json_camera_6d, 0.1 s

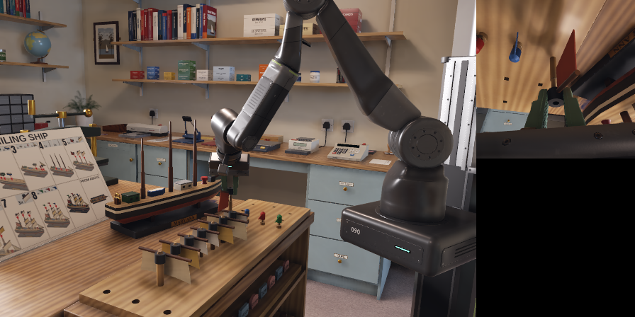R -23 92 1166, 0 80 60, -100 -4 6, 19. Base. Camera 403, 3 -98 -18
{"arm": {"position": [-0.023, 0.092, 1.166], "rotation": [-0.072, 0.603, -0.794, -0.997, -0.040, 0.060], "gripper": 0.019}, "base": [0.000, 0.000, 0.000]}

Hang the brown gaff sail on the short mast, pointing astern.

{"arm": {"position": [-0.029, 0.065, 1.159], "rotation": [-0.083, 0.603, -0.793, -0.997, -0.041, 0.073], "gripper": 0.013}, "base": [0.000, 0.000, 0.000]}
